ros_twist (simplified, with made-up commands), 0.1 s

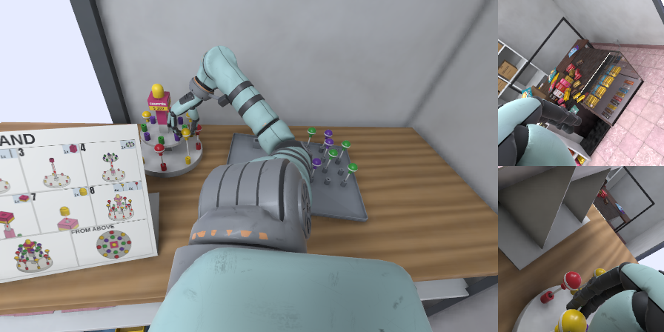R 234 -624 144, -2 -1 -100, 94 35 -2, 20, tips 13 22 104, 20 54 106, 5 56 105. L 417 291 456, 1 0 -100, -100 0 -1, 81, tips 13 10 103, 18 -89 104, 3 -90 105. Base. Head -85 44. Camera 44 -84 563, 0 -72 -69, -99 -9 9

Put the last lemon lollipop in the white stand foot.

right_twist: {linear: {x: 0.006, y: 0.002, z: -0.019}, angular: {x: 0.00, y: 0.00, z: 0.00}}
right_gripper: {position: 0.005}
right_thumb: {thumb_x: 0.000, thumb_y: 0.000, thumb_z: 0.000}
right_index: {index_x: 0.000, index_y: 0.000, index_z: 0.000}
right_middle: {middle_x: 0.000, middle_y: 0.000, middle_z: 0.000}
left_twist: {linear: {x: -0.006, y: 0.001, z: 0.003}, angular: {x: 0.00, y: 0.00, z: 0.00}}
left_gripper: {position: 0.081}
left_thumb: {thumb_x: 0.000, thumb_y: 0.000, thumb_z: 0.000}
left_index: {index_x: 0.000, index_y: 0.000, index_z: 0.000}
left_middle: {middle_x: 0.000, middle_y: 0.000, middle_z: 0.000}
cmd_vel: {linear: {x: 0.000, y: 0.000}, angular: {z: 0.00}}
head: {pan: 0.00, tilt: 0.00}
